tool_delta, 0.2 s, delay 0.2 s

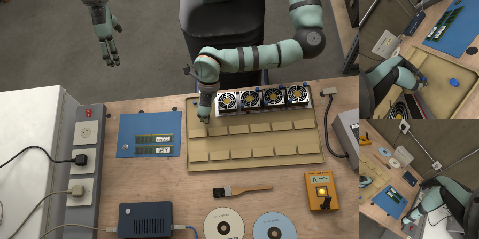R -292 655 497, 0 100 0, -3 0 -100, 81, tips 13 -10 103, 18 89 104, 3 90 105. L -114 1002 434, 0 100 0, 21 0 98, 2, tips 13 -29 105, 13 -50 106, 5 -37 62. Camera 1900, -18 90 39, 98 20 0

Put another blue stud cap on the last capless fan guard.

R500500500500500500500 L500500492500500500498t501492498i501507498m500500495
